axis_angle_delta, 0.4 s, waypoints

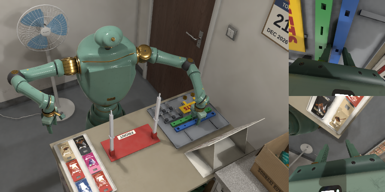R 398 -408 175, 0 1 -100, 87 -49 0, 55. L 484 492 17, 1 -1 -100, 98 17 1, 37. Base. Camera 1577 -382 1543, -65 29 -70, 34 94 7

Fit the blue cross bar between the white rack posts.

right position: 0.1 -0.1 0.0
left position: 0.0 0.0 0.0; gripper: 0.0
base: 0.0 0.0 0.0
